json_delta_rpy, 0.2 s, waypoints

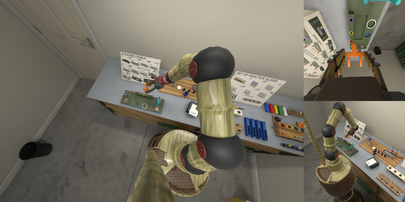R 459 387 225, -7 63 -77, -99 -11 0, 65. Base. Camera 33 213 1016, 37 12 -92, 31 -95 0

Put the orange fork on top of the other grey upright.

{"arm": {"position": {"x": -19.8, "y": 65.9, "z": 9.1}, "rotation": {"roll": 10.7, "pitch": 1.1, "yaw": -1.9}, "grip": 0.41}, "base": {"forward": 0.0, "left": -0.1, "turn_left": 0.0}}
